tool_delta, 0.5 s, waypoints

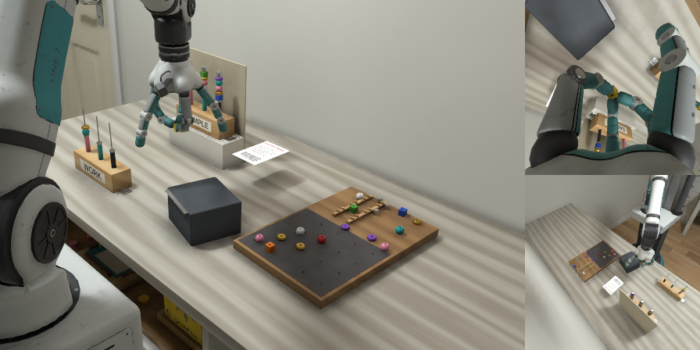R -161 452 1077, 1 100 0, -48 0 87, 12, tips 0 -14 131, 89 -29 145, 8 12 131, -8 11 132, -89 -29 145. Base. Camera 622, 2 46 89, 100 -3 0

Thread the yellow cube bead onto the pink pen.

R572618482500501574488t500505496i500500500m498497498r503496497l499500500 B500500500
